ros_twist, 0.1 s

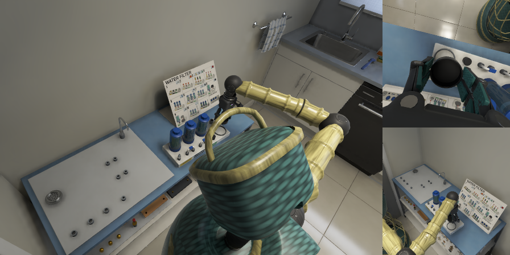R 636 -442 152, -1 0 -100, -21 98 0, 66. Camera -1 203 986, 56 -39 -73, -46 -88 11

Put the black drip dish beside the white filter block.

twist: {linear: {x: 0.002, y: -0.023, z: -0.165}, angular: {x: 0.00, y: 0.00, z: 0.00}}
gripper: {position: 0.053}
